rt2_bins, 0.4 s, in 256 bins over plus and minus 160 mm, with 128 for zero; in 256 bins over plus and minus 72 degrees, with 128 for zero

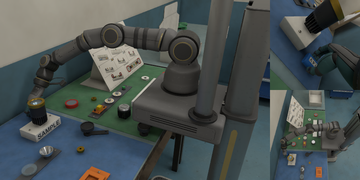R 601 239 798, 17 1 -98, -8 100 0, 30, tips 13 19 104, 20 62 105, 5 61 105. Base. Camera -140 811 1357, 39 -79 -47, -90 -44 1

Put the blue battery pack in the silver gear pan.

0 99 82 166 128 129 102 207 128 128 128 128 128 128 128 128 128 128 128 128
